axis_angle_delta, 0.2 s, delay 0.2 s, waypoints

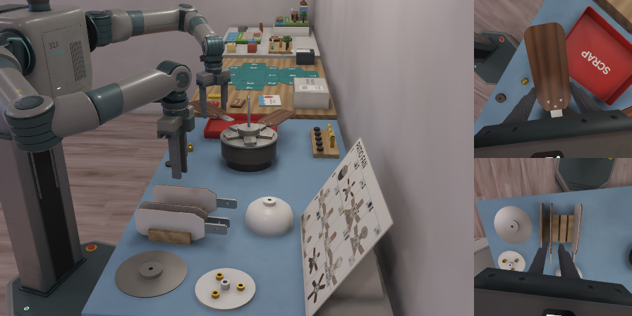R 605 -200 196, 0 0 -100, -3 100 0, 28. L 449 405 136, -3 2 -100, 52 85 0, 84. Base. Camera 1147 -1209 771, -32 85 -43, 94 35 -1

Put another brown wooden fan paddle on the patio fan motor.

right position: -2.7 4.3 -3.0; gripper: 2.5
left position: 0.0 0.0 -2.8; gripper: 7.4
base: 0.0 0.0 0.0
